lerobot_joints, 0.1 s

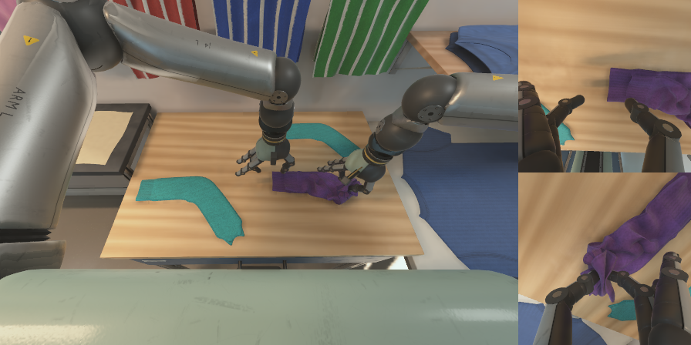R joints 113 59 -120 130 -71 1 118, 411 -268 872, 4 4 -100, 75 66 6, 4, tips 0 -15 144, 23 89 140, 0 7 144, -23 83 144. L joints 106 4 -111 99 -68 13 -86, 462 -37 875, 0 0 -100, -2 -100 0, 60, tips 0 40 145, 23 -100 131, 0 -38 146, -23 -100 131. Torso joints 677. Base. Head 0 57. Camera 124 -2 1389, 54 0 -84, 0 -100 0
{"right_j1.pos": 113.1, "right_j2.pos": 58.6, "right_j3.pos": -120.4, "right_j4.pos": 130.5, "right_j5.pos": -71.5, "right_j6.pos": 0.7, "right_j7.pos": 117.5, "right_grip.pos": 3, "right_thumb_x.pos": 0.0, "right_thumb_y.pos": -14.6, "right_thumb_z.pos": 143.6, "right_index_x.pos": 23.0, "right_index_y.pos": 88.6, "right_index_z.pos": 140.3, "right_middle_x.pos": 0.0, "right_middle_y.pos": 6.9, "right_middle_z.pos": 144.1, "right_ring_x.pos": -23.0, "right_ring_y.pos": 82.9, "right_ring_z.pos": 143.7, "left_j1.pos": 106.4, "left_j2.pos": 3.6, "left_j3.pos": -110.8, "left_j4.pos": 98.6, "left_j5.pos": -68.3, "left_j6.pos": 13.3, "left_j7.pos": -86.4, "left_grip.pos": 48, "left_thumb_x.pos": 0.0, "left_thumb_y.pos": 39.8, "left_thumb_z.pos": 144.7, "left_index_x.pos": 23.0, "left_index_y.pos": -100.1, "left_index_z.pos": 131.5, "left_middle_x.pos": 0.0, "left_middle_y.pos": -38.0, "left_middle_z.pos": 146.1, "left_ring_x.pos": -23.0, "left_ring_y.pos": -100.3, "left_ring_z.pos": 131.3, "t1.pos": 676.7, "forward.pos": 0.0, "left.pos": 0.0, "turn_left.pos": 0.0, "pan.pos": 0.1, "tilt.pos": 57.4}

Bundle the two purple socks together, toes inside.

{"right_j1.pos": 112.5, "right_j2.pos": 57.2, "right_j3.pos": -120.0, "right_j4.pos": 129.3, "right_j5.pos": -70.8, "right_j6.pos": 0.6, "right_j7.pos": 115.2, "right_grip.pos": 0, "right_thumb_x.pos": 0.0, "right_thumb_y.pos": 12.2, "right_thumb_z.pos": 128.7, "right_index_x.pos": 23.0, "right_index_y.pos": 88.9, "right_index_z.pos": 140.3, "right_middle_x.pos": 0.0, "right_middle_y.pos": -29.7, "right_middle_z.pos": 118.4, "right_ring_x.pos": -23.0, "right_ring_y.pos": 88.2, "right_ring_z.pos": 139.9, "left_j1.pos": 106.4, "left_j2.pos": 3.6, "left_j3.pos": -110.7, "left_j4.pos": 98.6, "left_j5.pos": -68.3, "left_j6.pos": 13.3, "left_j7.pos": -86.4, "left_grip.pos": 48, "left_thumb_x.pos": 0.0, "left_thumb_y.pos": 40.1, "left_thumb_z.pos": 144.7, "left_index_x.pos": 23.0, "left_index_y.pos": -102.5, "left_index_z.pos": 129.1, "left_middle_x.pos": 0.0, "left_middle_y.pos": -38.4, "left_middle_z.pos": 146.1, "left_ring_x.pos": -23.0, "left_ring_y.pos": -103.4, "left_ring_z.pos": 128.2, "t1.pos": 676.7, "forward.pos": 0.1, "left.pos": 0.0, "turn_left.pos": 0.0, "pan.pos": 0.1, "tilt.pos": 57.3}
